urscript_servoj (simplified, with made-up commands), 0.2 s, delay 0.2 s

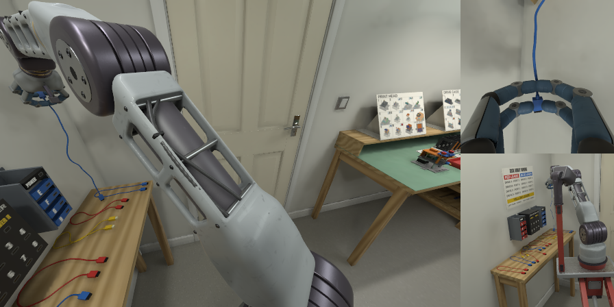R joints -16 40 48 0 42 -89, 1115 241 1287, 74 21 -64, -27 96 1, 0, tips 18 -6 131, 18 5 131, -18 14 133, -18 -13 130. Torso joints 419. Base. Camera 277 132 1414, 65 -56 -51, -65 -76 0
servoj([-0.2816, 0.7015, 0.8392, -0.0068, 0.7276, -1.5551])
rq_move(255)
set_thumb([0.018, -0.006, 0.131])
set_index([0.018, 0.005, 0.131])
set_middle([-0.018, 0.014, 0.133])
set_ring([-0.018, -0.013, 0.130])
set_torso([0.419])
set_base([0.000, 0.000, 0.0000])

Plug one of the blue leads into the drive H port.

servoj([-0.2816, 0.7007, 0.8474, -0.0069, 0.7201, -1.5549])
set_thumb([0.018, 0.020, 0.105])
set_index([0.018, -0.031, 0.091])
set_middle([-0.018, -0.025, 0.092])
set_ring([-0.018, 0.023, 0.095])
